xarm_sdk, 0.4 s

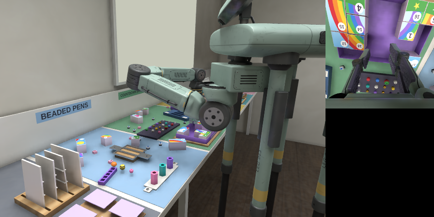R 201 -396 87, 0 -1 -100, 47 88 -1, 44. Base. Camera 505 747 460, -11 -96 -26, -99 11 1
arm.set_servo_cartesian([201.5, -395.7, 86.8, -179.6, 0.1, 151.9])
arm.set_gripper_position(309)
base.move(0.0, 0.0, 0.0)

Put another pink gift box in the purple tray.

arm.set_servo_cartesian([303.7, -367.3, 86.8, -179.9, 0.2, 159.4])
arm.set_gripper_position(619)
base.move(-0.2, -0.2, 0.0)
